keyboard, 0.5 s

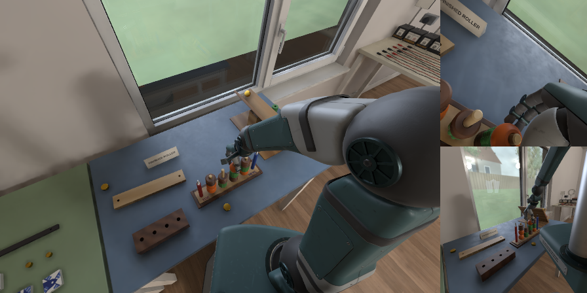R 57 625 357, 9 96 -26, -31 27 91, 37, tips 14 20 124, 24 72 125, 6 72 125. Base. Camera 1530, 0 81 58, 100 0 0

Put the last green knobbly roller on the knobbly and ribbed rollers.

> d8 r59 w13 e2 z16 thumb 1 -7 0 index 0 9 0 middle 0 8 0
